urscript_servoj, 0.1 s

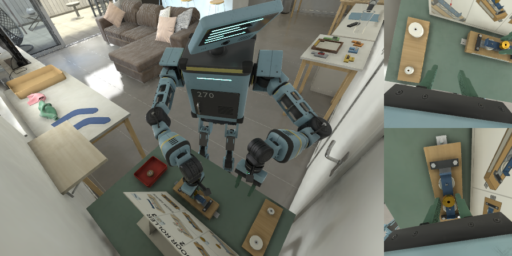R joints 87 1 -81 53 -108 88 -20, 559 -7 66, 1 -1 -100, 95 -31 1, 36. L joints 72 44 -60 106 -119 84 29, 520 205 126, 33 -15 -93, -41 -91 0, 50. Torso joints 497. Base. Camera 891 150 877, -65 -25 -72, -27 96 -9
servoj([1.5204, 0.0141, -1.4135, 0.9328, -1.8926, 1.5345, -0.3492]) # right
rq_move(172) # right
servoj([1.2538, 0.7694, -1.0434, 1.8508, -2.0846, 1.4635, 0.5054]) # left
rq_move(139) # left
set_torso([0.497])
set_base([0.000, 0.000, 0.0000])

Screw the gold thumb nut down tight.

servoj([1.5383, 0.0171, -1.4486, 0.9301, -1.8554, 1.5187, -0.8184]) # right
set_base([0.000, 0.000, 0.0001])
